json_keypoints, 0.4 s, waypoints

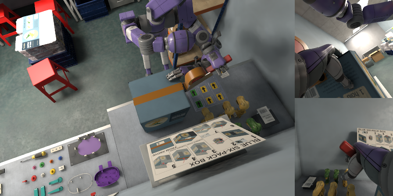R 585 261 1277, 46 51 -73, 88 -14 45, 11, tips 2 14 124, 21 41 64, 5 40 65, -10 47 70. L 485 4 1145, 10 -78 -61, -8 61 -79, 96, tips 15 10 123, 21 -103 125, 4 -107 125, -12 -106 122. Base. Camera 931 -192 2097, -35 1 -94, 23 97 -8
{"right": {"points": [530.5, 200.2, 1364.6, 571.4, 263.4, 1269.8, 598.9, 258.9, 1283.9], "thumb": [2.3, 14.3, 123.8], "index": [21.0, 41.3, 64.5], "middle": [5.2, 39.7, 65.1], "ring": [-10.3, 46.7, 70.5]}, "left": {"points": [472.9, 97.7, 1218.8, 480.6, 39.0, 1099.5, 490.0, -31.5, 1191.1], "thumb": [15.4, 10.0, 122.7], "index": [20.7, -103.5, 124.9], "middle": [4.4, -106.6, 125.5], "ring": [-12.2, -106.4, 122.0]}, "base": [0.0, 0.0, 0.000]}

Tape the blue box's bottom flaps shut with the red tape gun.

{"right": {"points": [531.7, 201.2, 1367.1, 572.9, 258.3, 1268.7, 600.2, 254.8, 1283.0], "thumb": [1.2, 18.0, 123.8], "index": [19.5, 43.6, 61.5], "middle": [5.7, 41.7, 61.4], "ring": [-9.7, 48.1, 66.8]}, "left": {"points": [473.2, 96.6, 1217.0, 481.2, 35.2, 1101.5, 489.8, -29.1, 1184.2], "thumb": [16.2, 8.3, 123.5], "index": [21.0, -91.5, 127.5], "middle": [4.4, -106.4, 125.5], "ring": [-12.3, -107.0, 121.6]}, "base": [0.0, -0.1, 0.000]}
